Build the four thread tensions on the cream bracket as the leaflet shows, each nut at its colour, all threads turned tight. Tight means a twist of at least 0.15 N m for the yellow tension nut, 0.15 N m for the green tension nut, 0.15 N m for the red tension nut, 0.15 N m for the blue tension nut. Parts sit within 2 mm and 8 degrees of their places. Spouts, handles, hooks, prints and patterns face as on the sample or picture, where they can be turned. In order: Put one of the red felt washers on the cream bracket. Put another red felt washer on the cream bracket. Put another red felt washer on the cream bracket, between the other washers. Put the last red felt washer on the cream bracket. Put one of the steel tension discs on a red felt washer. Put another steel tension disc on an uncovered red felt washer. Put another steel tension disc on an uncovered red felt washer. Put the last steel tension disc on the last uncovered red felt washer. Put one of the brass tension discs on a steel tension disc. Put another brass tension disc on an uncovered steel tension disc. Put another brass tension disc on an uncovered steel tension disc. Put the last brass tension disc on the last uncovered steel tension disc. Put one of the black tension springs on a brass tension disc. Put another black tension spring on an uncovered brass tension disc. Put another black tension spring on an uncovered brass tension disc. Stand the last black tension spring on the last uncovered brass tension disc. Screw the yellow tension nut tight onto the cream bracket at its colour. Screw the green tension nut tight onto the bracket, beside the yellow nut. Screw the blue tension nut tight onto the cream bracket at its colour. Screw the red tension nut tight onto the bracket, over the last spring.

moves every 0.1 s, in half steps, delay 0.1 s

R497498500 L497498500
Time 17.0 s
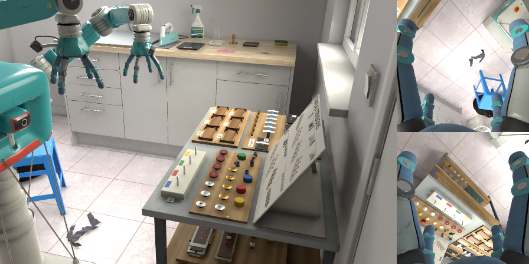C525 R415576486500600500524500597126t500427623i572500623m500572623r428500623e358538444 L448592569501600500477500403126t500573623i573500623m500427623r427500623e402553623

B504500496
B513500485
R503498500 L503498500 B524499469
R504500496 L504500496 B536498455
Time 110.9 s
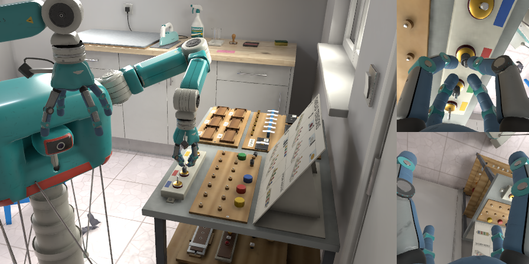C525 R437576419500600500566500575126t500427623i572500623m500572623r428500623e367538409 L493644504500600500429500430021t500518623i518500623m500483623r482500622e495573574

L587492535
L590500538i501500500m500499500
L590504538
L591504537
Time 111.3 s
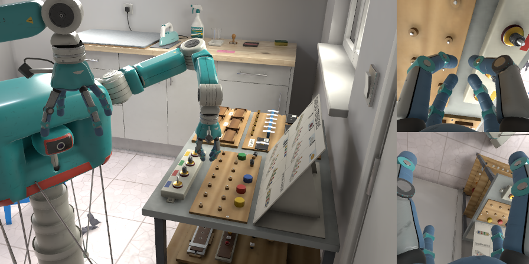C525 R437576419500600500566500575126t500427623i572500623m500572623r428500623e367538409 L513644512500600500429500430024t500519623i518500623m500481623r482500623e494576580

L592502538e500504503
L591502537e504506496
L590502535e507508490
L588504537
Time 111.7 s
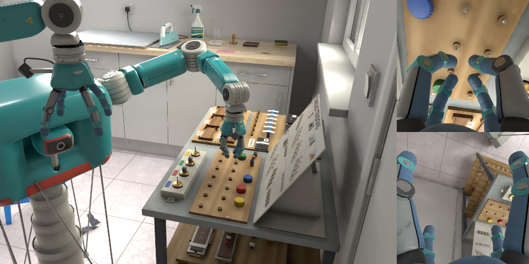C525 R437576419500600500566500575126t500427623i572500623m500572623r428500623e367538409 L533645520499600500429500430024t500519623i519500623m500481623r482500623e495578579

L581506533
L566512528
L539518516
L514522505
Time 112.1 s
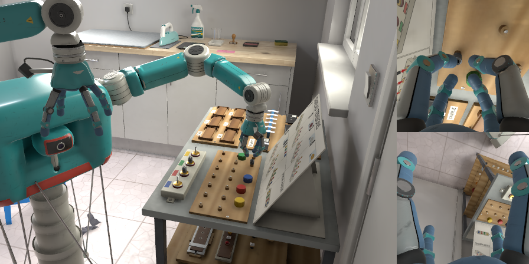C525 R437576419500600500566500575126t500427623i572500623m500572623r428500623e367538409 L547648526499600500429500430024t500519623i519500623m500481623r482500623e497581575

L503514503
hold
hold
hold
hold
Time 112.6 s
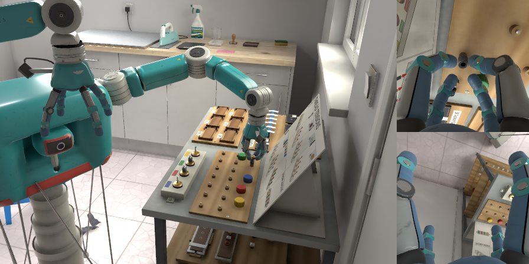C525 R437576419500600500566500575126t500427623i572500623m500572623r428500623e367538409 L548651526500600500429500430024t500519623i519500623m500481623r482500623e498582575

L499506499
L497514500
L499518501
L499516501
L499510501
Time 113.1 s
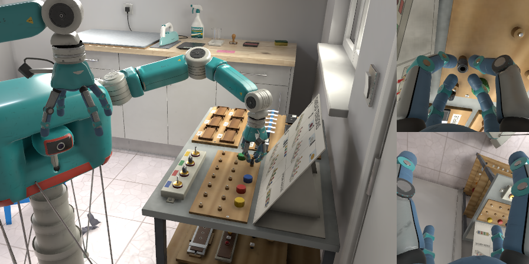C525 R437576419500600500566500575126t500427623i572500623m500572623r428500623e367538409 L548654526500600500429500430024t500519623i519500623m500481623r482500623e498583574

hold
hold
hold
Lt500495500i496500501m500505500r505500500
hold
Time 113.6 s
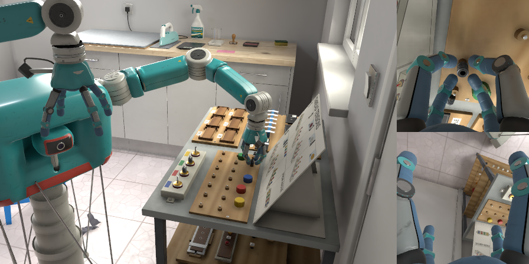C525 R437576419500600500566500575126t500427623i572500623m500572623r428500623e367538409 L548655526500600500429500430023t500518623i518500623m500482623r482500623e498583574

Lt500495500i496500500m500505500r505500500
Lt500495500i494500500m500505500r506500500
Lt500498499i496500499m500503499r503500499
L500494500t500494497i491500496m500508496r508500496
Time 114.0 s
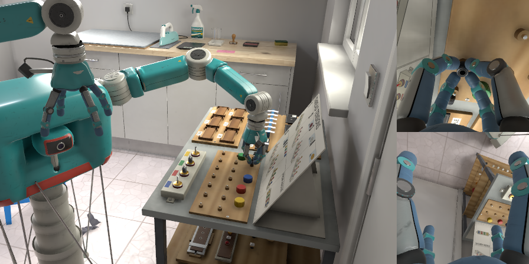C525 R437576419500600500566500575126t500427623i572500623m500572623r428500623e367538409 L548655526500600500429500430012t500512623i513500624m500487623r487500624e498583575

L500484500i491500495m500509495r509500495
L497474500i492500496m500508496r508500496
L496464502m500507497
L492456503i493500497
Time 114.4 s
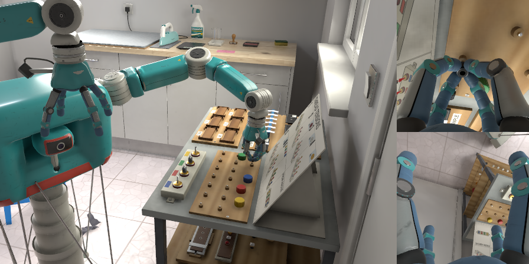C525 R437576419500600500566500575126t500427623i572500623m500572623r428500623e367538409 L548651526500600500429500430010t500512622i512500623m500488622r489500623e498582575

L466452507t500495498
L440454513
L419470518
L408488522
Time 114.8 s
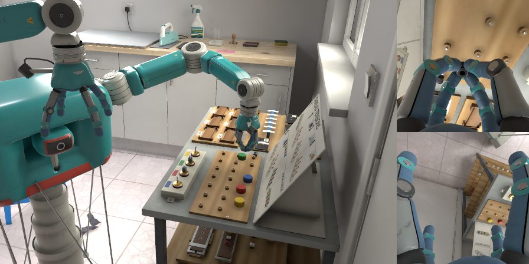C525 R437576419500600500566500575126t500427623i572500623m500572623r428500623e367538409 L536642528500600500429500430010t500511623i512500623m500488623r489500623e493578584

L405496522
L405498522
L405498522
L406496520
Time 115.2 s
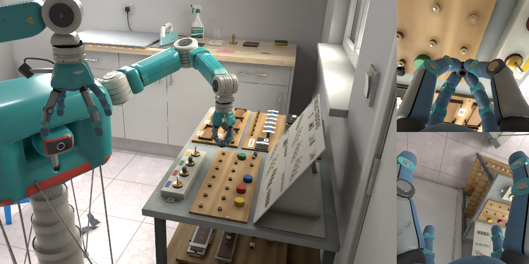C525 R437576419500600500566500575126t500427623i572500623m500572623r428500623e367538409 L516642533501600500429501430010t500511623i512500623m500488623r489500623e485577597

L413496518
L426498516
L445498513
L465498509
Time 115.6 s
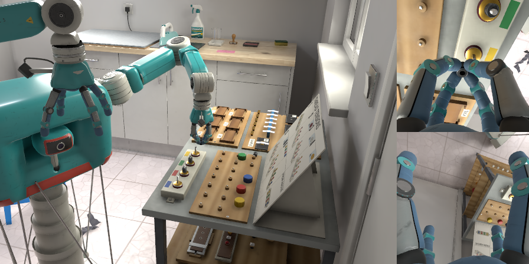C525 R437576419500600500566500575126t500427623i572500623m500572623r428500623e367538409 L500642536501600500429501430010t500511623i512500623m500488623r489500623e478577604

L483498504
hold
hold
L499506501
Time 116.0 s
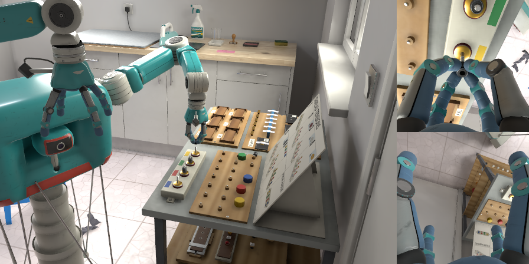C525 R437576419500600500566500575126t500427623i572500623m500572623r428500623e367538409 L498642537500600500429500430010t500511623i512500623m500488623r489500623e477578605

L499514501
L499516501
L499514501
L499516501
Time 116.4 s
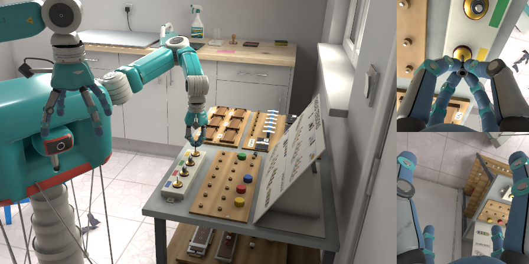C525 R437576419500600500566500575126t500427623i572500623m500572623r428500623e367538409 L498646537500600500429500430010t500511623i512500623m500488623r489500623e478578604

L499520501
L500520500
L500518500
L499510501
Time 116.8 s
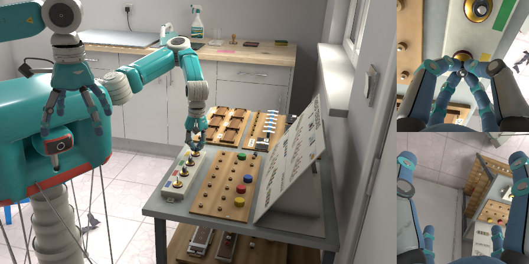C525 R437576419500600500566500575126t500427623i572500623m500572623r428500623e367538409 L498651537500600500429500430010t500511623i512500623m500488623r489500623e479578604

hold
L499498501
hold
Lt500496498i495500498m500505498r505500498
Lt500499499i498500499m500502499r502500499
Lt500501500i501500500m500499500r499500500
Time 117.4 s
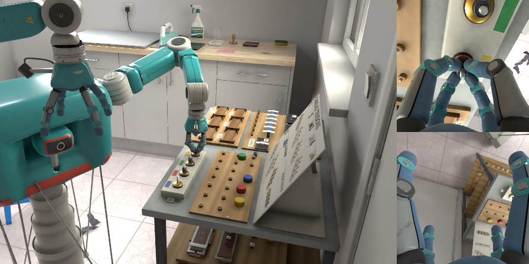C525 R437576419500600500566500575126t500427623i572500623m500572623r428500623e367538409 L498651537500600500429500430010t500511623i512500623m500488623r488500623e479578604

Lt500502500i502500500m500498500r498500500
L500496500t500503500i503500500m500497500r497500500
L500490500t500504500i504500500m500496500r496500500
L500484500t500512500i512500500m500488500r488500500
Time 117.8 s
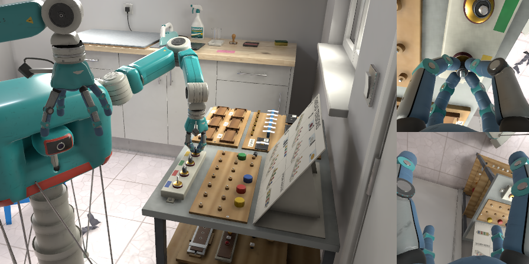C525 R437576419500600500566500575126t500427623i572500623m500572623r428500623e367538409 L498651537500600500429500430015t500514623i514500623m500485623r486500623e479578604

L499480501t500512500r488500500
L497474500i509500500
L499460501i505500500
L500448500m500498500
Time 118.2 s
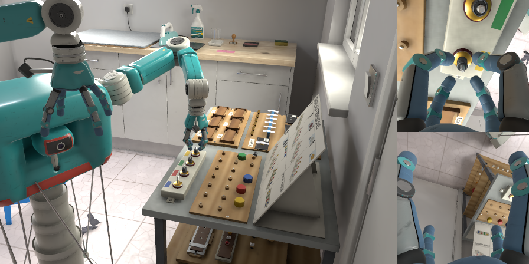C525 R437576419500600500566500575126t500427623i572500623m500572623r428500623e367538409 L498646537500600500429500430037t500526623i525500623m500475623r475500623e478578605

L500454500
L499468501
L499484501
hold
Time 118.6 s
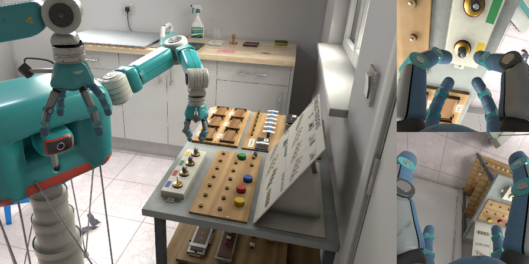C525 R437576419500600500566500575126t500427623i572500623m500572623r428500623e367538409 L498638537500600500429500430039t500527623i526500623m500474623r474500623e477577605

hold
Lt500502501i504500501m500497501r496500501
Lt500513504i516500503m500486504r482500504
Lt500528504i540500502m500470504r458500501
Lt500536501i555500492m500462501r439500488
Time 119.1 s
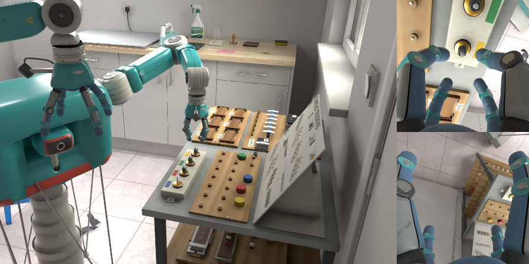C525 R437576419500600500566500575126t500427623i572500623m500572623r428500623e367538409 L498638537500600500429500430063t500539627i541500626m500462627r458500627e477577605

Lt500532497i550500486m500465496r453500487
Li531500487
Lt500511497i515500491m500489497r489500493
Li510500493r491500493
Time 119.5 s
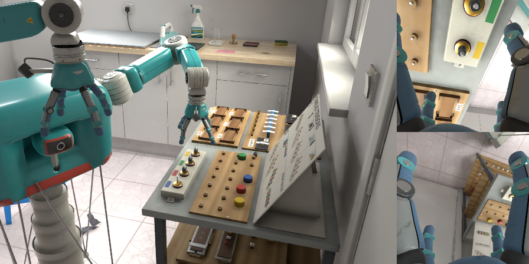C525 R437576419500600500566500575126t500427623i572500623m500572623r428500623e367538409 L498638537500600500429500430126t500570624i590500614m500429623r412500615e477577605

Li507500494
Lr494500495
L504496501500488500500t500490500m500509500
L514496502500468500500t500487500m500512500
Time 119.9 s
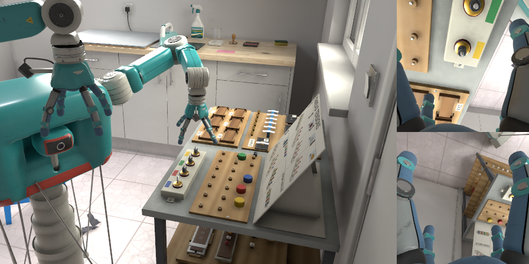C525 R437576419500600500566500575126t500427623i572500623m500572623r428500623e367538409 L498638537500600500431500427126t500571623i596500609m500429624r405500609e477577605

L529498504500456500500
L543498506500450500500t500492499m500510499
L554496509500450500500t500494500m500510500
L561496510501450499500t500494500m500511500
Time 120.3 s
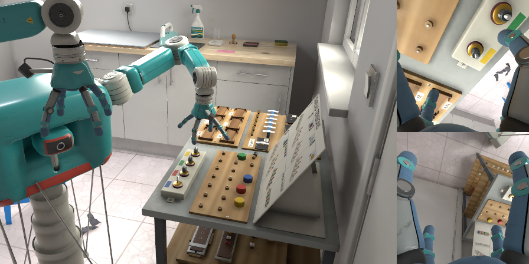C525 R437576419500600500566500575126t500427623i572500623m500572623r428500623e367538409 L507638538499600500461500408101t500557623i596500608m500443623r404500608e478577604

L564498510501450499500t500494500m500512500
L564498510500450500500t500494500m500511500
L566498511500452500500t500493500m500511500
L567496509501452499500t500493500m500512500
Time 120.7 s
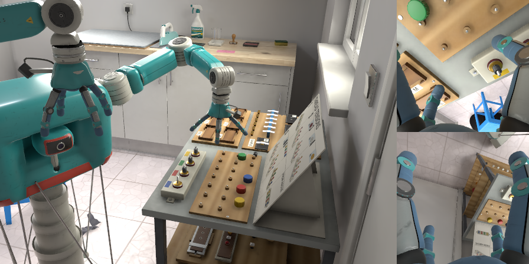C525 R437576419500600500566500575126t500427623i572500623m500572623r428500623e367538409 L521638540499600500498500400081t500550623i596500608m500456623r404500608e482578600

L566496508500450497500t500492500m500512500
L564498510500450497500t500493500m500512500
L566498511500450500500t500490500m500513500
L566496511500452500500t500488500m500513500
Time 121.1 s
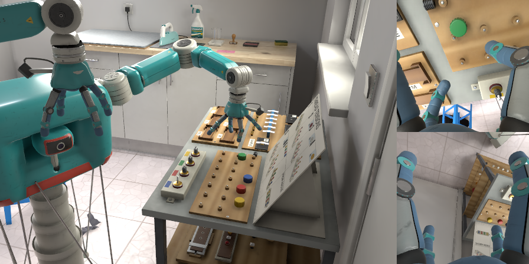C525 R437576419500600500566500575126t500427623i572500623m500572623r428500623e367538409 L536638542499600500536500407058t500541623i596500608m500469624r404500608e487579594

L564500510501452499500t500488500m500512500e522500466
L563506511501450499500t500488500m500506500
L554516509501450499500t500488500m500505499
L540534507501450499500t500495500m500503499
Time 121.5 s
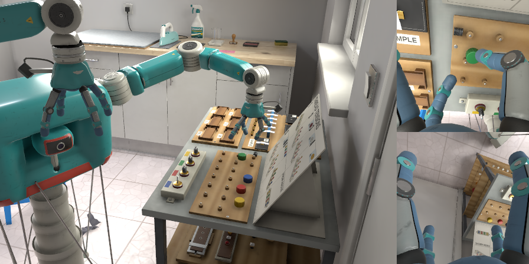C525 R437576419500600500566500575126t500427623i572500623m500572623r428500623e367538409 L550640544499600500568501427033t500526623i596500608m500479624r404500608e492580587

L526540504501452499500t500497499i497500502m500509497r502500502
L511536502500452500500t500497500i500500501m500501500r499500500
L501528501499450499500t500497499m500502499r500500501
L499520501499450499500t500494498i498500502m500505498r504500503
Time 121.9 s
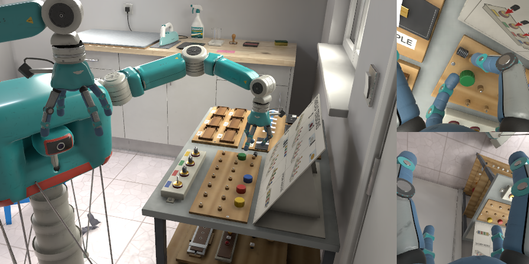C525 R437576419500600500566500575126t500427623i572500623m500572623r428500623e367538409 L553648544500600500590500457024t500521623i595500609m500484622r403500608e494583584

L499512501500462500500t500499500i501500499m500499500r501500500
L499504501500482500500t500498499i499500501m500503499r501500500
L499498501t500500502i502500499m500495502r497500498
Lt500499500i501500500m500501500r498500499
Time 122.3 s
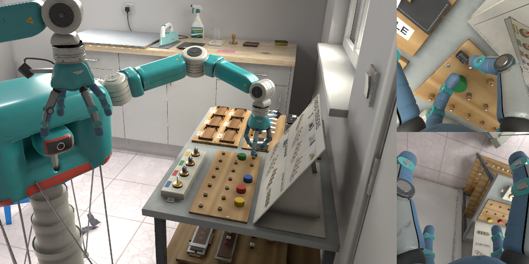C525 R437576419500600500566500575126t500427623i572500623m500572623r428500623e367538409 L553650545500600500596500473020t500519622i596500609m500485622r405500609e494583584

Lt500497499i496500504m500505498r502500502
L499504499t500500501i500500499m500497501r500500499
L497518497t500501501i501500499r500500499
L497528497r498500498
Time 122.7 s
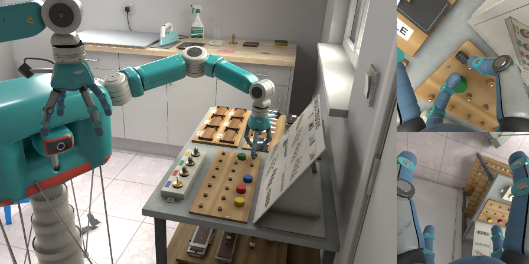C525 R437576419500600500566500575126t500427623i572500623m500572623r428500623e367538409 L553652544500600500596500473021t500518623i595500610m500484622r405500609e495584584

L499528499r499500500
L497524500r499500500
L499518501
L499510501
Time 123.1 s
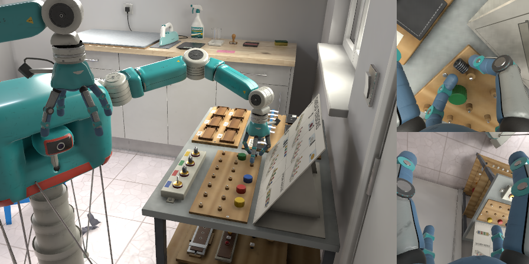C525 R437576419500600500566500575126t500427623i572500623m500572623r428500623e367538409 L553658544500600500596500473024t500519623i596500608m500481623r403500608e495586583

hold
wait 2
Lt500495500m500505500
L500496500
Lt500495500m500505500
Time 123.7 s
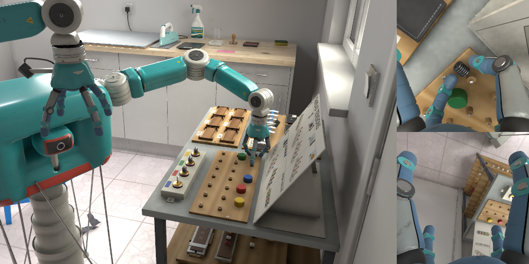C525 R437576419500600500566500575126t500427623i572500623m500572623r428500623e367538409 L553658544500600500596500473021t500517623i596500608m500483623r404500609e496586583

Lt500498499m500502499
Lt500496498i497500502m500506497r501500501
L499496501t500498500i499500500m500503500r500500499
L499490501t500498499i499500501m500504499r501500500
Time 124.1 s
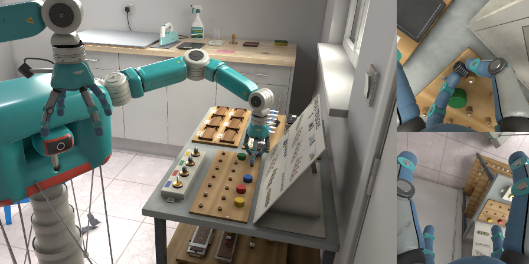C525 R437576419500600500566500575126t500427623i572500623m500572623r428500623e367538409 L553658544500600500596500473012t500513622i595500610m500487622r404500609e496586583

L499480501t500498499i498500502r502500502
L497470500t500496499i498500502m500505498r502500502
L497462500i495500504r501500501
L499452499499504501500t500497499i495500504r501500501
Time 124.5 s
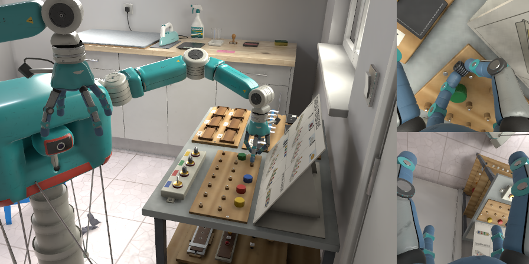C525 R437576419500600500566500575126t500427623i572500623m500572623r428500623e367538409 L553654544500600500596500473011t500512623i593500611m500488623r407500612e495584584

L494446497497510503500t500497498i495500504e494480500
L473444479497512503500i495500503r501500501
L450448457496512504500
L431466443494512503500
